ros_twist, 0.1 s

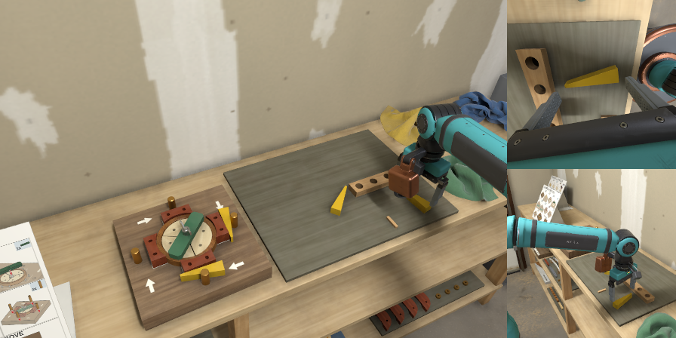R 528 11 924, 0 0 -100, -87 -49 0, 110. Camera -212 538 1710, 74 -8 -67, -11 -99 -1

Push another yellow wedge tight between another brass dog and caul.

twist: {linear: {x: -0.002, y: 0.005, z: -0.056}, angular: {x: 0.00, y: 0.00, z: 0.00}}
gripper: {position: 0.110}
